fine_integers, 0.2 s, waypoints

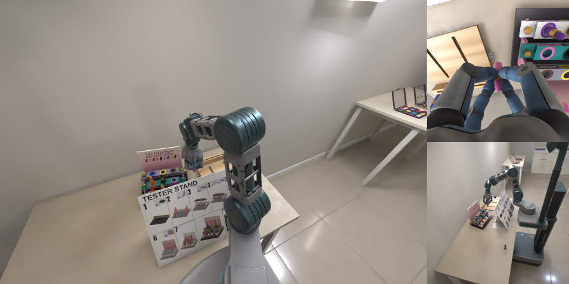R 564 -24 151, 15 -4 -99, 85 52 11, 11, tips 0 -14 157, 15 0 157, 0 15 157, -15 0 157. Base. Camera 17 126 758, 70 -33 -63, -43 -90 0
56362,-2353,15118,14690,26017,631,1080,0,-1433,15718,1529,0,15724,0,1547,15725,-1461,0,15721,0,0,0

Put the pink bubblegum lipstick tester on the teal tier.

56906,3246,16237,14661,26128,624,0,0,-643,15347,316,0,15073,0,349,15094,-272,0,15080,0,1,0
